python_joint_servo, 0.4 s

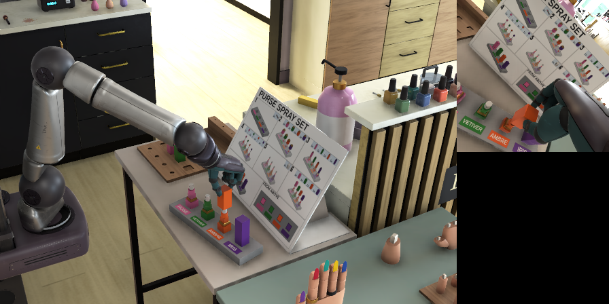R joints 40 14 1 101 41 48 -76, 487 -209 159, 2 2 -100, 97 23 2, 10, tips 15 31 124, 15 67 125, 6 45 62, -10 43 56, -22 42 51. Torso joints 558. Base. Camera -84 -1344 1033, 39 76 -51, 89 -45 1
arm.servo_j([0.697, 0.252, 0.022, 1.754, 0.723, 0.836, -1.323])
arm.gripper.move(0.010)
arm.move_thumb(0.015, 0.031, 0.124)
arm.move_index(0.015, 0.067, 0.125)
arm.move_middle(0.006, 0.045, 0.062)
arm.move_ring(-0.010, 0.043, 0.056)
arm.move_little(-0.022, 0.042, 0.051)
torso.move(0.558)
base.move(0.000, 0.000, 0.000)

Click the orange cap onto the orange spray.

arm.servo_j([0.727, 0.311, 0.046, 1.818, 0.816, 0.755, -1.457])
arm.gripper.move(0.000)
arm.move_thumb(0.020, 0.069, 0.105)
arm.move_index(0.022, 0.028, 0.106)
arm.move_middle(0.006, 0.045, 0.063)
arm.move_ring(-0.011, 0.044, 0.055)
arm.move_little(-0.021, 0.041, 0.051)
